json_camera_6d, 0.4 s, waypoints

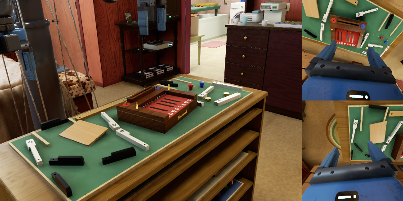R -345 -50 661, 5 92 38, 57 -34 75, 89. L 7 -241 887, 5 92 38, 57 -34 75, 94. Base. Camera 423, -5 -92 -38
{"right": {"position": [-0.345, -0.050, 0.661], "rotation": [-0.821, -0.183, 0.541, 0.570, -0.338, 0.749], "gripper": 0.089}, "left": {"position": [0.007, -0.241, 0.887], "rotation": [-0.821, -0.184, 0.541, 0.570, -0.339, 0.749], "gripper": 0.094}, "base": [0.000, 0.000, 0.000]}

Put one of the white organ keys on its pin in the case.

{"right": {"position": [-0.325, -0.048, 0.639], "rotation": [-0.797, -0.197, 0.571, 0.602, -0.330, 0.727], "gripper": 0.027}, "left": {"position": [0.037, -0.231, 0.906], "rotation": [-0.791, -0.201, 0.578, 0.610, -0.329, 0.721], "gripper": 0.037}, "base": [0.000, 0.000, 0.000]}
